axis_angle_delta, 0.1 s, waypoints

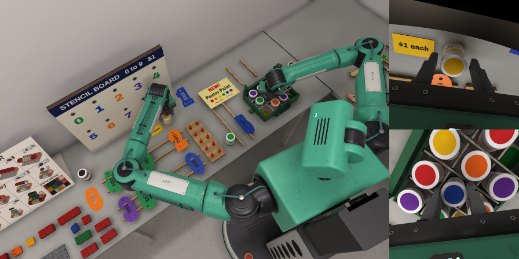R 518 -173 62, 21 -15 -97, -58 -82 0, 40. L 642 321 57, 1 0 -100, 18 -98 0, 55. Base. Camera -45 404 1221, 43 -14 -89, -42 -90 -7

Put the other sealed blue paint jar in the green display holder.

right position: 0.0 0.0 -0.2; rotation: -0.87 0.41 0.28 0.6; gripper: 5.0
left position: 0.0 0.0 0.1; rotation: -0.18 0.27 -0.95 1.0; gripper: 3.5
base: 0.0 0.0 0.0
